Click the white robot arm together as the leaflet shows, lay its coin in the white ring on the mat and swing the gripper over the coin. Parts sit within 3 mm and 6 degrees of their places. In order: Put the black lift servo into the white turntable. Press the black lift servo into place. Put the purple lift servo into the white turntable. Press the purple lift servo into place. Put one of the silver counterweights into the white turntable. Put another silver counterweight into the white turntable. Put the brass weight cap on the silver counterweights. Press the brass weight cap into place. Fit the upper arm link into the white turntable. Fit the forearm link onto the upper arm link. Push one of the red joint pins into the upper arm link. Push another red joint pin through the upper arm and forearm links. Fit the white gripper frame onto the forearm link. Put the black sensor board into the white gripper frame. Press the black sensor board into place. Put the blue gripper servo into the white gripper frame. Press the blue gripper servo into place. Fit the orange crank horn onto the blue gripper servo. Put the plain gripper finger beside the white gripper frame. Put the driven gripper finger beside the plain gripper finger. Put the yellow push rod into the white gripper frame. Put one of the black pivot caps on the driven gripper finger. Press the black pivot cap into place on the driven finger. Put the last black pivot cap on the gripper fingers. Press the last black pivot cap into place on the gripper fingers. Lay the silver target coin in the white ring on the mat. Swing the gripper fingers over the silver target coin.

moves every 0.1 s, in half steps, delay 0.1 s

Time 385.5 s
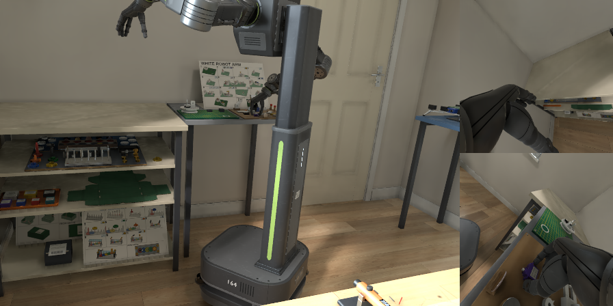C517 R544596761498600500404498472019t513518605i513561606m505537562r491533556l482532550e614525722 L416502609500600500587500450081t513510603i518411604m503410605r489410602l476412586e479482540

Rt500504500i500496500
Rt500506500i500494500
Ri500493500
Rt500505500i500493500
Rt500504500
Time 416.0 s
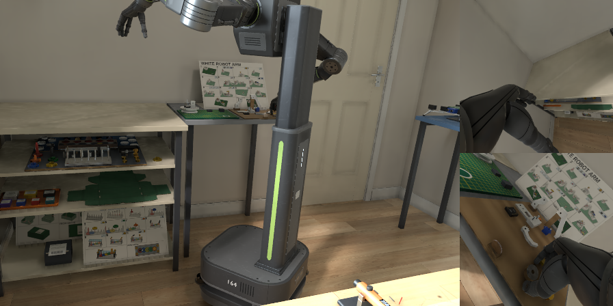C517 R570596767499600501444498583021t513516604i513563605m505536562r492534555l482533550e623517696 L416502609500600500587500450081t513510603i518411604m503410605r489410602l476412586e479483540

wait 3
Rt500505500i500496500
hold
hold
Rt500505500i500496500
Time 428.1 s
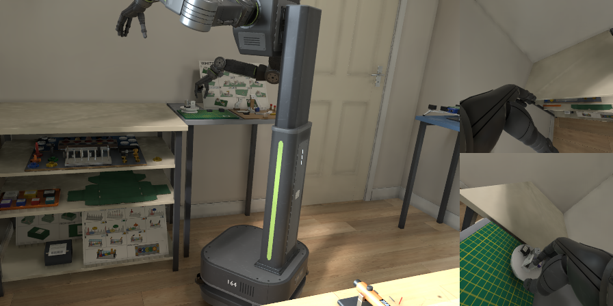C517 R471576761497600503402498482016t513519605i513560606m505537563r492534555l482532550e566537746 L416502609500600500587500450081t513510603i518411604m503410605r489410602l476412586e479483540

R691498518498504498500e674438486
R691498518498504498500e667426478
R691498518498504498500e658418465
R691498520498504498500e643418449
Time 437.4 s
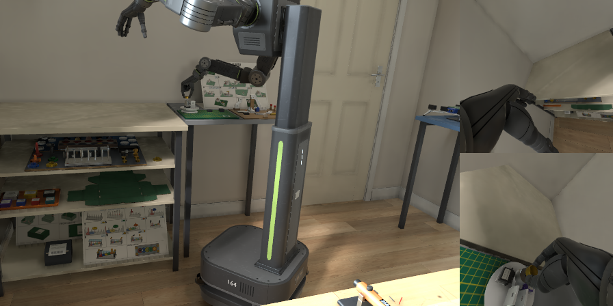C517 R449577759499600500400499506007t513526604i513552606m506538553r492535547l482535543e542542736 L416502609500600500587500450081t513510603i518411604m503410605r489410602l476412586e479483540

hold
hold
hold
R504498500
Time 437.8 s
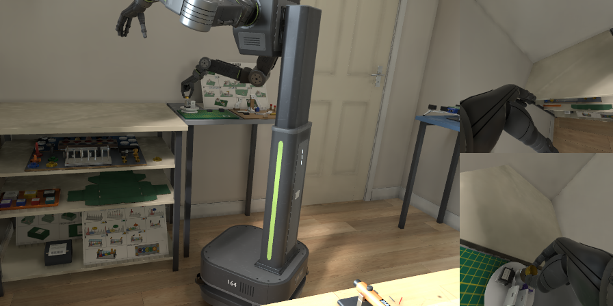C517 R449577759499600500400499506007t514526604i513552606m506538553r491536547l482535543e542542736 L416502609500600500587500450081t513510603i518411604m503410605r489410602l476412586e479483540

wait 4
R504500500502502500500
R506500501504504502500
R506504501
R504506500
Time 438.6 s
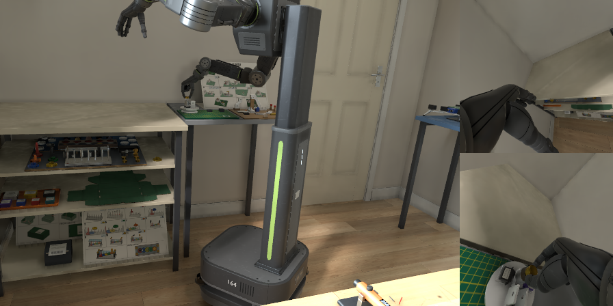C517 R449578759499600501400499507007t514526604i513552606m506538553r491536547l482535543e543542736 L416502609500600500587500450081t513510603i518411604m503410605r489410602l476412586e479483540

R502510500
R502510500
R502510500
R502510500
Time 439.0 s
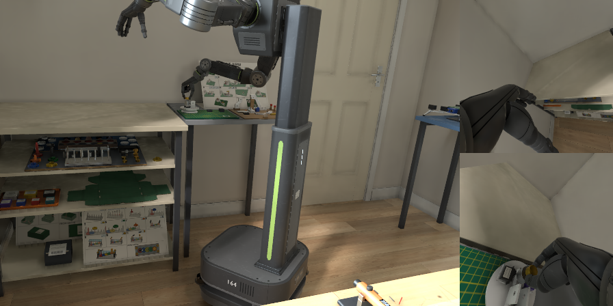C517 R449579759498600502400498508007t514526604i513552606m506538553r491536547l482535543e543542735 L416502609500600500587500450081t513510603i518411604m503410605r489410602l476412586e479483540

hold
hold
Rt500511497i502487495
R504500500
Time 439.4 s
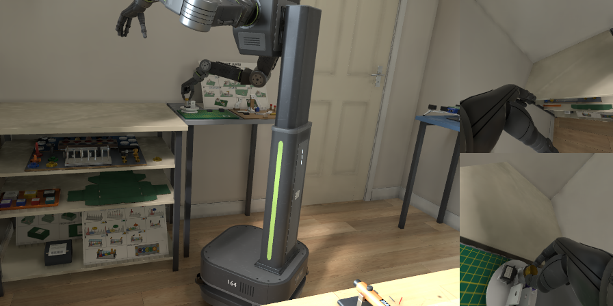C517 R449580759498600502400498508007t514526604i513552606m506538553r491536547l482535543e543542735 L416502609500600500587500450081t513510603i518411604m503410605r489410602l476412586e479483540

hold
hold
Rt500508498i501491497
Rt500503499i500497499
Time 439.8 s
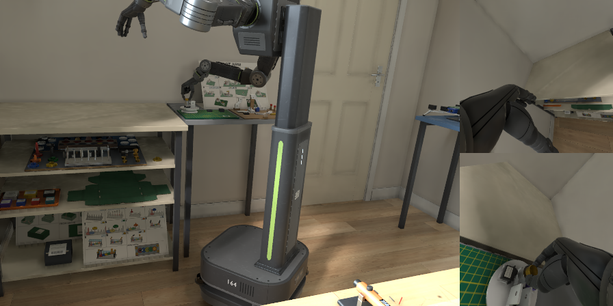C517 R449580759498600502400498508007t513526604i513552605m506538553r491536547l482535543e543543735 L416502609500600500587500450081t513510603i518411604m503410605r489410602l476412586e479483540

Rt500499500i500501500
Rt500498500i500501500
Rt500498500i500501500
Rt500497500i500501500
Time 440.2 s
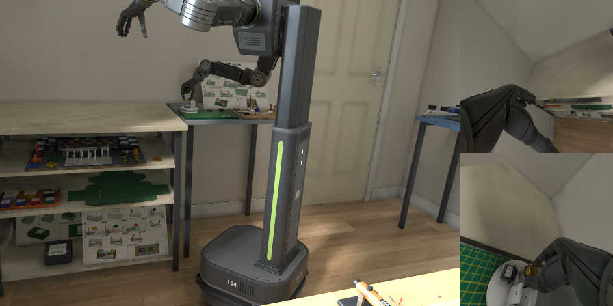C517 R449580759498600502400498508010t513524605i513554606m506538553r491536547l482535543e543543735 L416502609500600500587500450081t513510603i518411604m503410605r489410602l476412586e479483540

Rt500496500i500503500
Rt500498500
Ri500503500m500500501r500499501l500500501
Ri500501500m500499505
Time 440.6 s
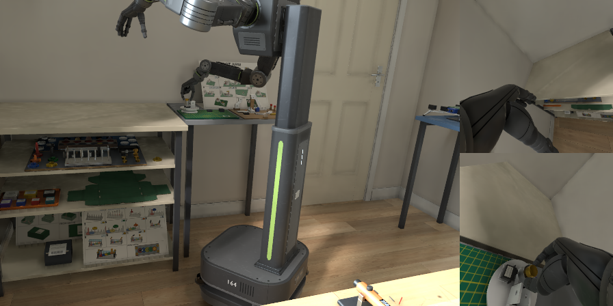C517 R449580759498600502400498508014t513521605i513557606m506538553r491536547l482535543e543543735 L416502609500600500587500450081t513510603i518411604m503410605r489410602l476412586e479483540

Rr500500504l501498504
R502496500m500500505r500499503l501498505
R502492500m500500502r500499506
R500482502m500500502
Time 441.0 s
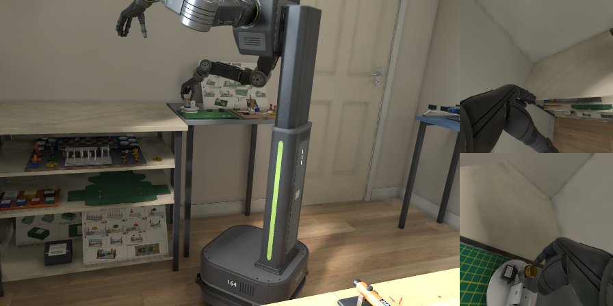C517 R449580759498600502400498508014t513521604i513558606m506537558r491535550l482533547e543543735 L416502609500600500587500450081t513510603i518411604m503410605r489410602l476412586e479483540

R498474502m500500502r500499504l500500501
R490476501r500500502l500500501
R482482500m500500502l500500501
R478492500r500500501l500500501
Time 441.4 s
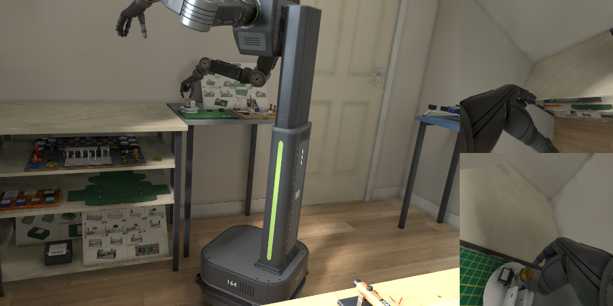C517 R448577760498600502400498508014t513521604i513558606m506537560r491534555l482533549e543542735 L416502609500600500587500450081t513510603i518411604m503410605r489410602l476412586e479483540

R480498502
R488508501m500500501
R496514502l501500501
R502520500
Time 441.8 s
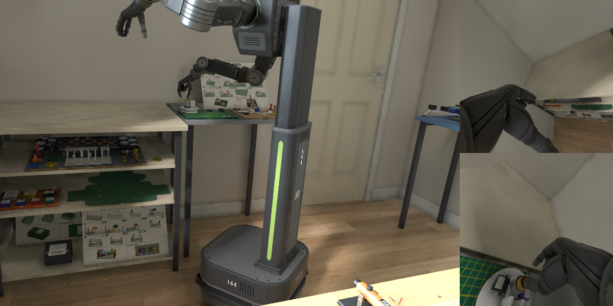C517 R445577760498600502400498507014t513521604i513558606m506537561r491534556l482533549e539541736 L416502609500600500587500450081t513510603i518411604m503410605r489410602l476412586e479483540

R504522500t499500500
R502522502
R502520502
R502508502
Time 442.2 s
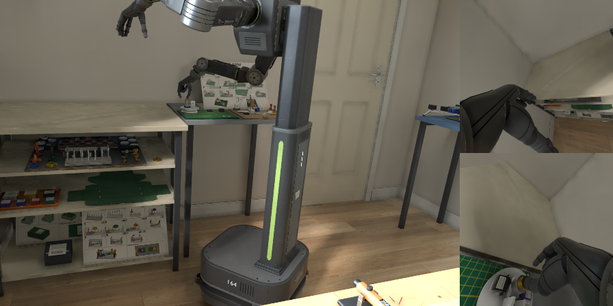C517 R445578759498600502400498508014t513521604i513558606m506537562r491534556l482533550e539541735 L416502608500600500587500450081t513510603i518411604m503410605r489410602l476412586e479482540

R502496502
R502488504
R502482502
R504482500
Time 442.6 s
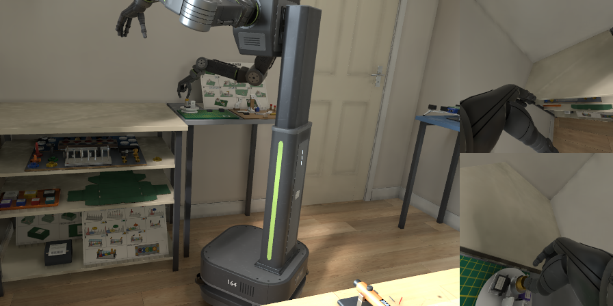C517 R445577760499600502400499508014t513521604i513558606m506537562r491534556l482533550e539541736 L415502609500600500587500450081t513510603i518411604m503410605r489410602l476412586e479483540

hold
hold
hold
hold
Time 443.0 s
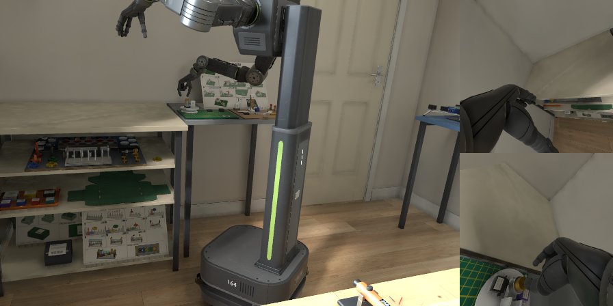C517 R445575759498600502400498508014t512521604i513558606m506537562r491534556l482533550e539541736 L416502608500600500587500450081t513510603i518411604m503410605r489410602l476412586e479483540

R508492499502498500500t500503500i500496500
R519484494504496498500t500505500i500493500
R540482486508490499500t500505500
R558488479512484497500t500504500i501493500
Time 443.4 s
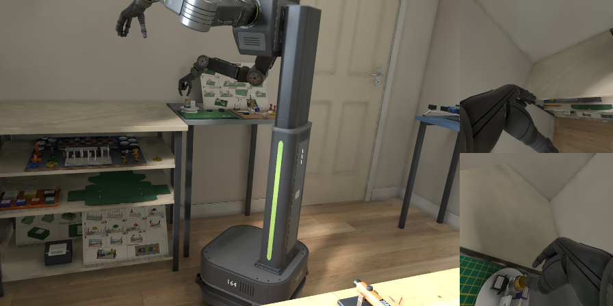C517 R446574759499600503400498506009t512524605i513554606m506537562r491534556l482533550e540541736 L416502609500600500587500450081t513510603i518411604m503410605r489410602l476412586e479483540

R575504473520478498500t500504500i501495500
R581524470524472498500t500504500
R571548473526472500500t500505500
R554562479522472500500t500503499i500495498r500500499
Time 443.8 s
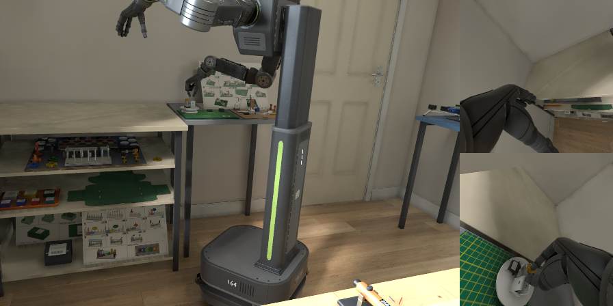C517 R457575755499599514400499495001t513529605i514548606m506537562r491534556l482533550e550543736 L416502609500600500587500450081t513510603i518411604m503410605r489410602l476412586e479483540

R533566487518478500500t500502500i500499500
R519562494514482499500
R510550497510488501500
R506536499i500501500
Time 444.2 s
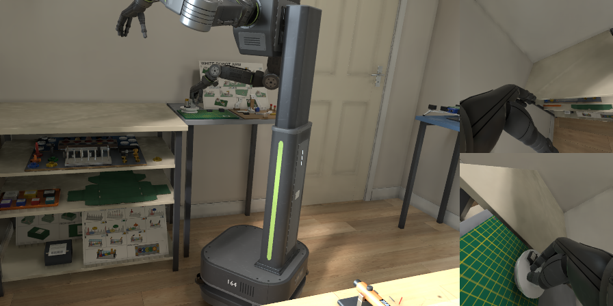C517 R462585754496597524402500483000t513531604i514547606m506537562r492534555l482533550e559544736 L416502609500600500587500450081t513510603i518411604m503410605r489410602l476412586e479483540

R504520500
hold
hold
hold
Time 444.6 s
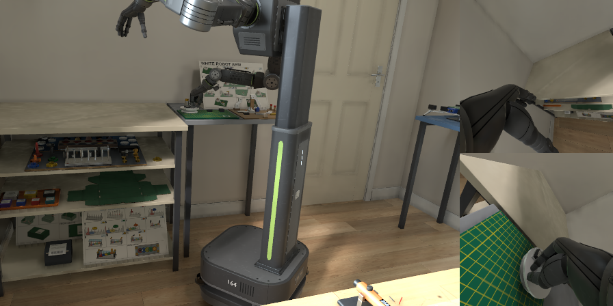C517 R462588754495597525402500481000t513531605i514547606m506537562r492534555l482533550e559544735 L416502609500600500587500450081t513510603i518411604m503410605r489410602l476412586e479483540

hold
R502506500
R502512498
hold
R502508500
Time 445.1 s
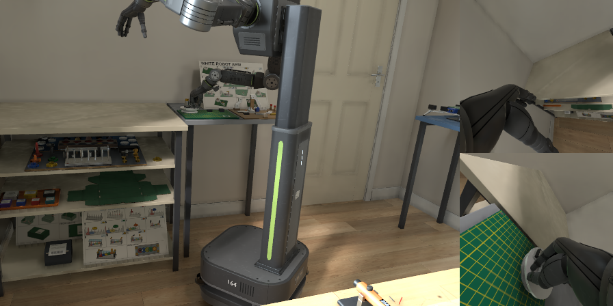C517 R462589753495597525402500481000t513531605i514547606m506537562r492534555l482533550e559544735 L416502609500600500587500450081t513510603i518411604m503410605r489410602l476412586e479483540

R504506502500494500500e502500500
R508506505500486500500
R509506507500480500500
R509506509500476500500
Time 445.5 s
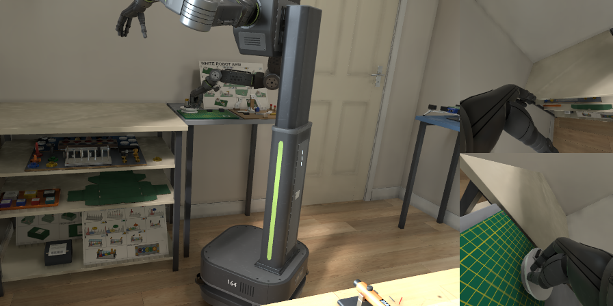C517 R462589753494597525403500477000t513531605i513547605m506537562r492534555l482533550e559544735 L416502608500600500587500450081t513510603i518411604m503410605r489410602l476412586e479483540

R509506511500474500500
R509506511500476500500
R509504511500482498500
R507500507i500501500
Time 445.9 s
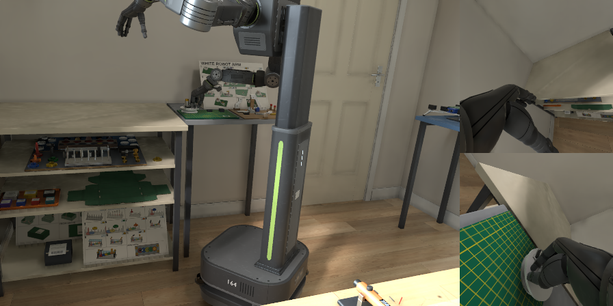C517 R463589755490596524406499465000t513531605i514547605m506537562r492534555l482533550e560542740 L416502608500600500587500450081t513510603i518411604m503410605r489410602l476412586e479483540

R506492505
R504484502
R502484502
hold
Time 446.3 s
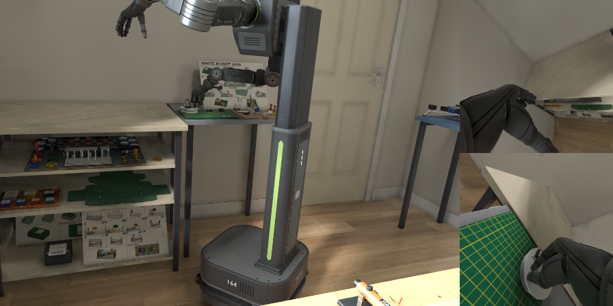C517 R463588755490597524408500462000t513531605i513548605m506537562r492534555l482533550e561541742 L416502609500600500587500450081t513510603i518411604m503410605r489410602l476412586e479483540

Ri500499500
R502496500
hold
hold
hold
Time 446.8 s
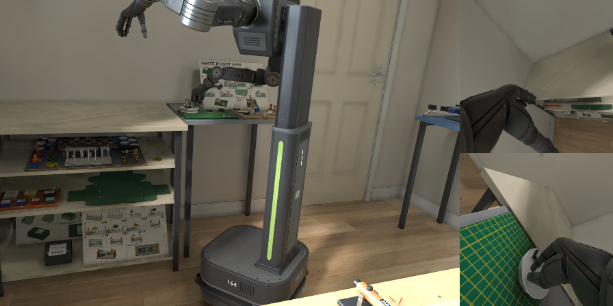C517 R463587755490597524408500462000t513531605i514547606m506537562r492534555l482533550e561541742 L416502609500600500587500450081t513510603i518411604m503410605r489410602l476412586e479483540

R504484500t500495500i499506500
R508468503498500500500t500489500i499511500
R519448514496500498500t500487500i499513500
R536434528494502497500
R564432550492502497500
